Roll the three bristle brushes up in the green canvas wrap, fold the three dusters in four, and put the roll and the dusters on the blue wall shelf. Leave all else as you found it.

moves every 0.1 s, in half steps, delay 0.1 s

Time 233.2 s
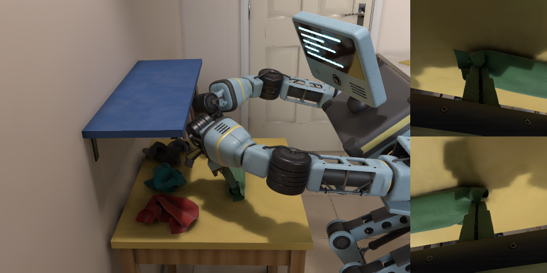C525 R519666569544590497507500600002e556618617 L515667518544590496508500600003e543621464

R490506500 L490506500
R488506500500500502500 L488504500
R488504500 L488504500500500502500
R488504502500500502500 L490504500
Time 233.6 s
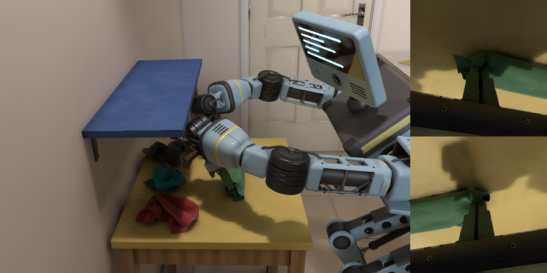C525 R516668569543590497507500600002e555619615 L512668519543590497508500600003e543622466

R492502500500500502500 L492504500500500502500
R494502500 L494502500
hold
R500500500
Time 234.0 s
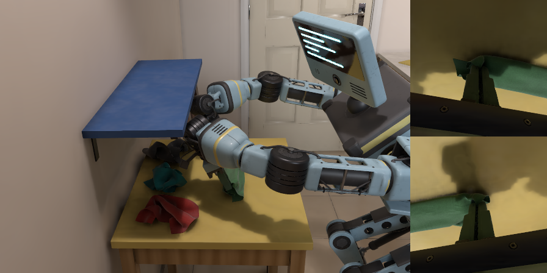C525 R515668569543590497507500600002e555619614 L511668519543590497507500600003e543622466

hold
hold
R500500504500500500510
R500500506500500500514
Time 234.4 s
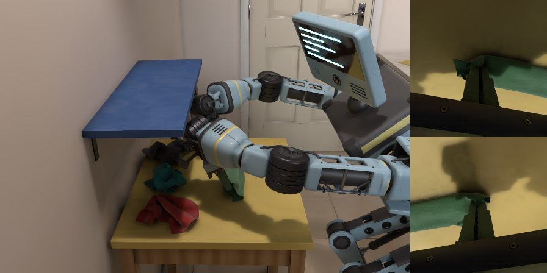C525 R515668569543590497507500600003e555619614 L511668519542590497508500600003e543622466

R500500508
R500500508
hold
hold
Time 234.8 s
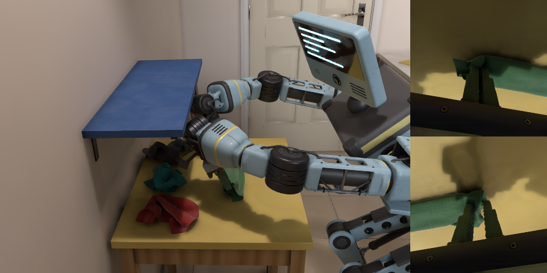C525 R515668571543590497507500600016e555619616 L511668519542590497508500600003e543622466

hold
R500500508
R501500514500500502503
R501498520500502504500
R501496520502504506505
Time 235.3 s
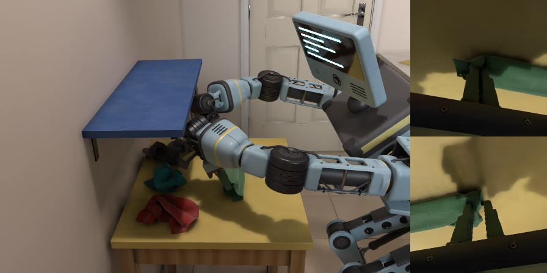C525 R515668573542591497507500600019e556619619 L511668519542590497508500600003e543622466

R501488516505510516500
R502480510507516524504
R502476506509524524500
R502480500509532518504
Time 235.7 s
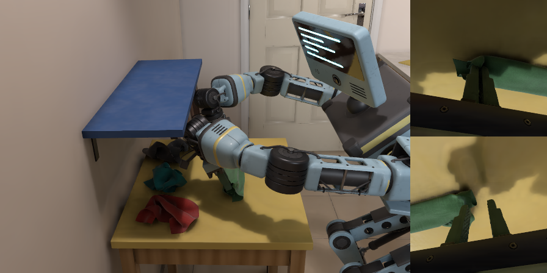C525 R515666576532595497514498599028e558616624 L511668519543590497508500600003e543622466

R500484496507534514500e515472515
R500484494507534514504
R500484494507534514500
R500488494507534514504
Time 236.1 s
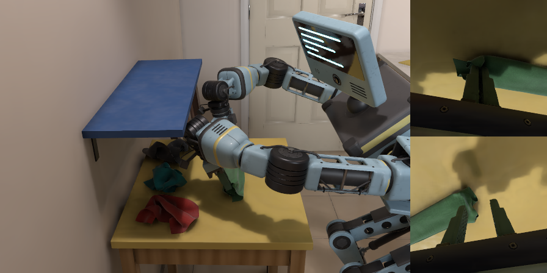C525 R515662575519598497538495592036e562610628 L511668519543590497508500600003e543622466

R498492496509534514500
R498494496507534514500
R500496496504534510500
R500496496502536504505
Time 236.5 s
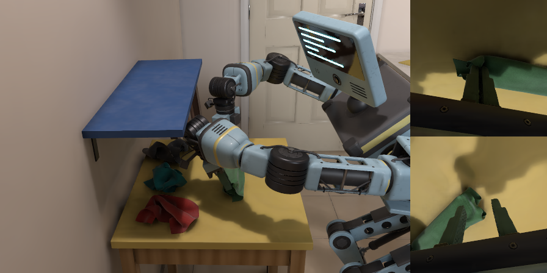C525 R515660574508600499560496580040e564606630 L511668519543590497508500600003e543622467

R500498496502538502500
R500498496502538502500
R500498496502536502500
R500498496500536502505e500502502
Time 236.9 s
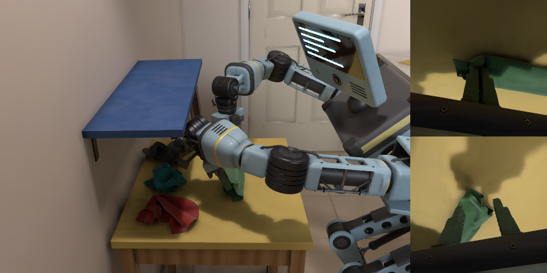C525 R515659573505600499582496557045e565604630 L511668519543590497508500600003e543622467

R500500496500536502500
R500500496502538502500
R500498496502538504500e498506502
R500500496500536504504
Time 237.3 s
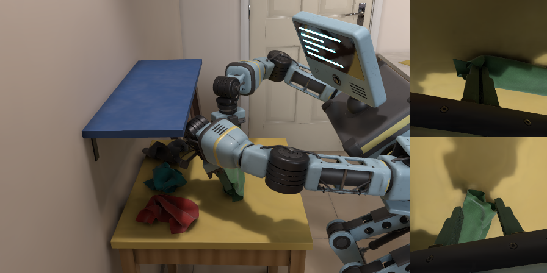C525 R515659572503600499595497532050e565605630 L511668519542590497508500600003e543622466

R500500498500536502500e498506502
R498500498502536502500
R500500498502532502500
R500500498500528502503
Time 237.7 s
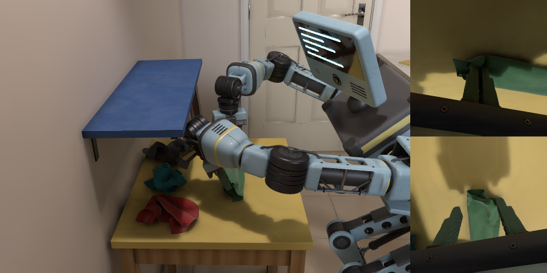C525 R515659572501600500600499506054e565605630 L511668519543590497508500600003e543622466

R500500498500520500500
R500500500500514500500
hold
hold
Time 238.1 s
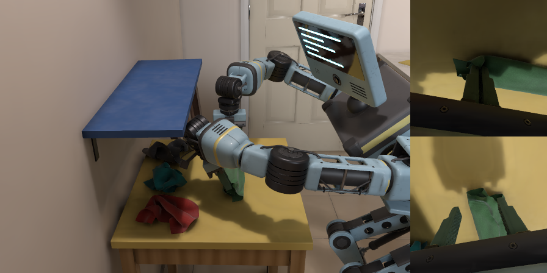C525 R515659572500600500600500492057e565604630 L511668519543590497508500600003e543622466

hold
L498500498500500500510
L498500494500500500513
L500500492
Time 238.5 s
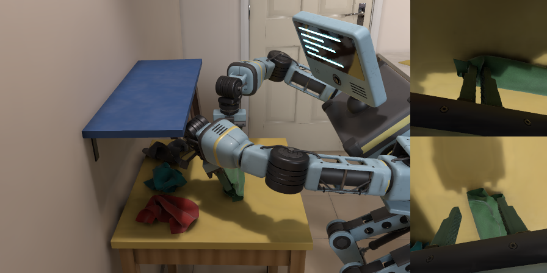C525 R515659572500600500600500493057e565604630 L511668518542590497508500600016e543622466

L500500492
L500500494
hold
hold
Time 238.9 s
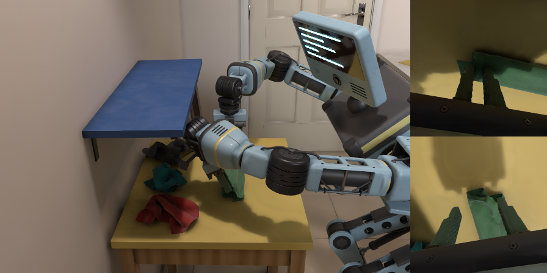C525 R515659572500600500600500493057e565604630 L511668517542590497508500600016e543622465

hold
R500500498500500500497 L500500494
R502500498500500502493 L499500486500500502503
R506500494500500504495 L497500480e503492482
R508500494500500504493e500506506 L497496480502504506500
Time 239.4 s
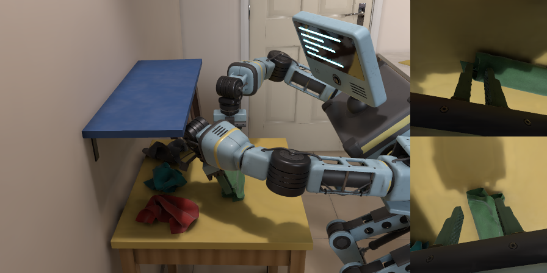C525 R515659571499600500600501493049e565604631 L510668514542591497508500600019e543621463

R510500490500500506500e496512504 L501488482505510516500
R514500487500500506493e498508504 L504478488507516526500
R513498485500500506500e500502502 L506476494509524524500
R512498490500500506494 L508480500509532518497
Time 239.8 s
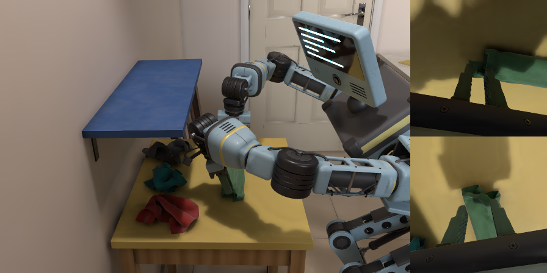C525 R518659569494600500600506493036e565606632 L511664512528596497519497598019e546617454

R510502492 L508484504507534516500
R508500492500500502495 L508484506507534516500
R508500492500500504500 L508484506507534514500
R506500492500500504495e498504500 L508486506507534514496
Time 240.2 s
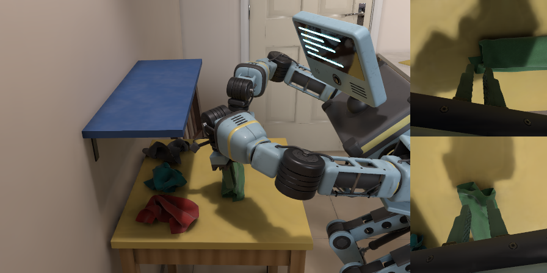C525 R520659567492600500599508493025e565605632 L513661513515599497544496590016e547615450

R506500494500500504500e496510500 L508490508507534516500
R506500494e498506500 L508494508507534516500
R506500496500500502500 L508498508502534512500
R506500496500500502495 L508498508500536508500e504492496
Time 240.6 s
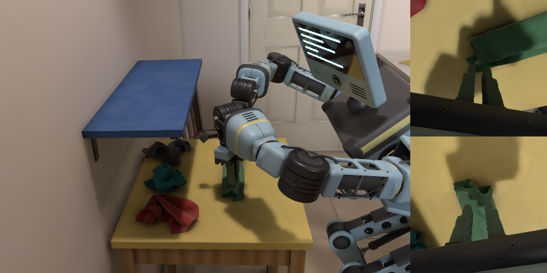C525 R521659565490599501599510493020e565606632 L515659514504600499566498575012e548615447

R506500496500500504500 L510502506498538506500
R504502496500500504497 L508500506498536508497
R504502496 L508500506498536508500
R504500496500500502500 L508500508498536508500
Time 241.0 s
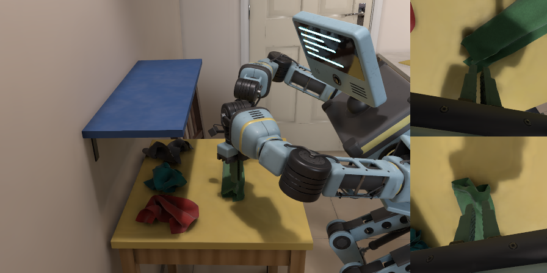C525 R522659565487599501599513493012e565606632 L517659515498600498584503555008e549614446

R506500496 L508502508498538508500
R506500496500500502497 L508500508498538508500
R504502496500500504500 L508500506498536508500e504494494
Re496510500 L508500508496536508503
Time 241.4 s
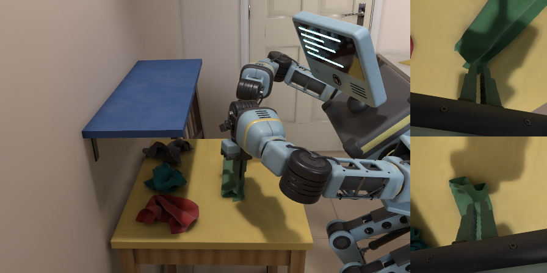C525 R523659564485599501599515493008e565605632 L518660517491600498595509529008e549614446

R504502498500500502500 L508500508496536508503
R504502498500502502500 L506502508498536506503
L506500506498532506496
R502500498500500502497 L506500506498528506500
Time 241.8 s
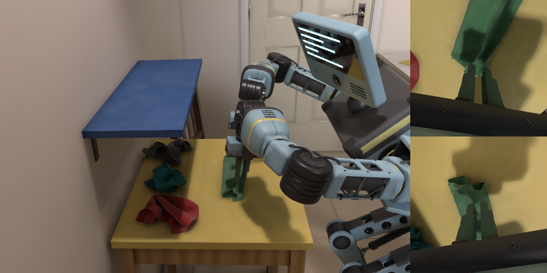C525 R524660563484599501598516492008e565606632 L520660519485599499599515504008e549614445

L504500506500520504500
R500502500500500502497 L502502504500512502500
L500502502500506502500
hold
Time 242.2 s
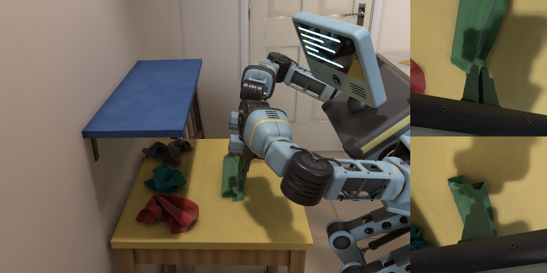C525 R524660563482598501598518492000e565606633 L521660519483598501598517493003e549615444

L500500500
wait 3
R502504496 L500504496500500500497
R502510492 L500508492
R500516488 L502514488
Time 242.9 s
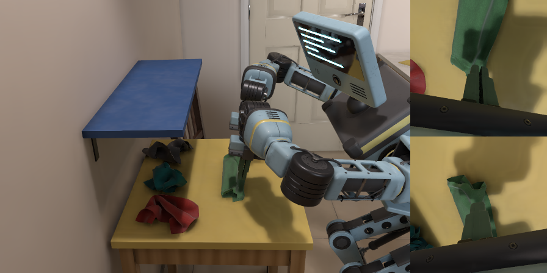C525 R524660563482598501598518492000e565607632 L521660519482598501598518493000e549615444

R499520486 L502520488
R500524488 L500524488
R500526492 L500526490e502508492
R500528496 L500528496e502506492
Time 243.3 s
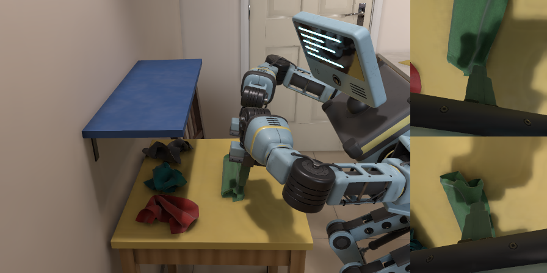C525 R524666560482598501598518492000e563609630 L521666516483598501598517493000e550618441

R500528498 L500530500
R500528500 L500528500
R502522500 L502522500
R504516500 L502514500
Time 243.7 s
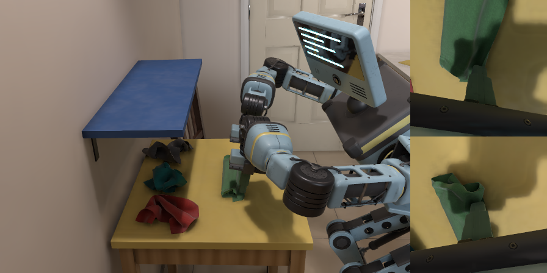C525 R524671560482598501598518492000e562611630 L521671516483598501598517493000e549620440

R502510500 L502510500
hold
hold
hold
